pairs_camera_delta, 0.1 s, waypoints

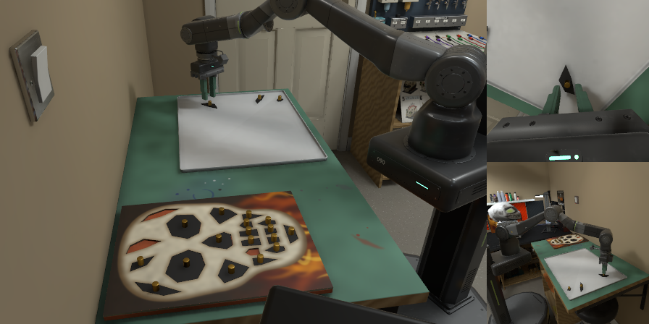R -120 -234 1427, 0 86 51, -68 37 -63, 27. Base. Camera 571, 0 -86 -51

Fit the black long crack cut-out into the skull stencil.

position x=+0 y=+13 z=+9 rotation rx=+0.0 ry=+0.7 rz=+0.3 | base forward=+0 left=+0 turn_left=+0.0
